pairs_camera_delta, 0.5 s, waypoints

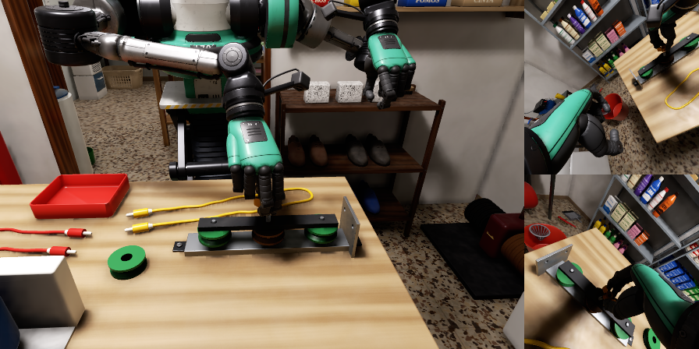R 5 46 525, 1 88 48, 27 46 -85, 9, tips 15 34 124, 24 61 125, 6 56 125, -10 40 59, -21 40 54. L 227 -136 655, 1 87 49, -10 -49 87, 22, tips 16 -21 106, 17 -72 108, 6 -44 74, -10 -40 66, -22 -39 60. Base. Camera 383, 0 -87 -49

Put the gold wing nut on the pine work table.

R: position x=-46 y=+8 z=-32 rotation rx=+0.1 ry=+0.2 rz=+0.0 grip=-9 thumb thumb_x=+0 thumb_y=+7 thumb_z=-2 index index_x=-1 index_y=-4 index_z=-1 middle middle_x=+0 middle_y=-4 middle_z=-2 ring ring_x=+0 ring_y=+1 ring_z=-1 little little_x=+0 little_y=+0 little_z=-1 | L: position x=-53 y=+44 z=-33 rotation rx=-0.4 ry=-1.5 rz=-0.3 grip=-1 thumb thumb_x=+1 thumb_y=+0 thumb_z=+1 index index_x=+0 index_y=+0 index_z=-1 middle middle_x=+0 middle_y=+0 middle_z=+0 ring ring_x=+0 ring_y=+0 ring_z=+1 little little_x=+1 little_y=+0 little_z=+0 | base forward=+0 left=-1 turn_left=+0.0
